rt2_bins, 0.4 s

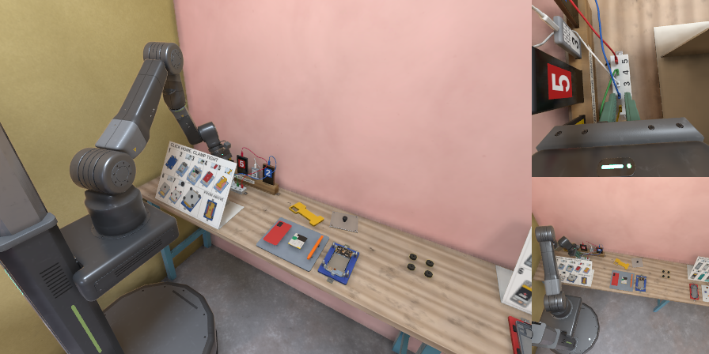R 577 11 60, 0 -42 -91, -100 -1 0, 15. Base. Camera -229 -712 711, 72 45 -52, 54 -84 2

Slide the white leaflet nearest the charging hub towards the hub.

0 113 128 169 128 128 128 221 128 128 128
